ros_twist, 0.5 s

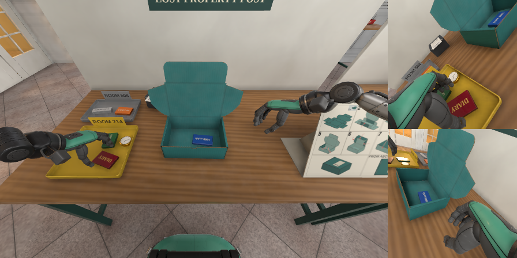R 493 -253 918, -9 24 -97, 82 58 6, 30, tips 15 24 124, 21 69 125, 4 69 125, -13 69 121, -28 72 110. L 420 349 847, 3 -1 -100, -94 35 -3, 74, tips 15 -2 125, 21 -91 126, 4 -91 125, -12 -91 121, -28 -93 108. Base. Head 0 39. Camera 147 0 1278, 68 0 -73, 0 -100 0

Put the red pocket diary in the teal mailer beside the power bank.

right_twist: {linear: {x: 0.000, y: 0.000, z: 0.000}, angular: {x: 0.00, y: 0.00, z: 0.00}}
right_gripper: {position: 0.030}
right_thumb: {thumb_x: 0.000, thumb_y: 0.000, thumb_z: 0.000}
right_index: {index_x: 0.000, index_y: 0.000, index_z: 0.000}
right_middle: {middle_x: 0.000, middle_y: 0.000, middle_z: 0.000}
right_ring: {ring_x: 0.000, ring_y: 0.000, ring_z: 0.000}
right_little: {little_x: 0.000, little_y: 0.000, little_z: 0.000}
left_twist: {linear: {x: 0.000, y: -0.004, z: -0.058}, angular: {x: 0.00, y: 0.00, z: 0.02}}
left_gripper: {position: 0.074}
left_thumb: {thumb_x: 0.000, thumb_y: 0.000, thumb_z: 0.000}
left_index: {index_x: 0.000, index_y: 0.000, index_z: 0.000}
left_middle: {middle_x: 0.000, middle_y: 0.000, middle_z: 0.000}
left_ring: {ring_x: 0.000, ring_y: 0.000, ring_z: 0.000}
left_little: {little_x: 0.000, little_y: 0.000, little_z: 0.000}
cmd_vel: {linear: {x: 0.000, y: 0.000}, angular: {z: 0.000}}
head: {pan: 0.00, tilt: 0.00}
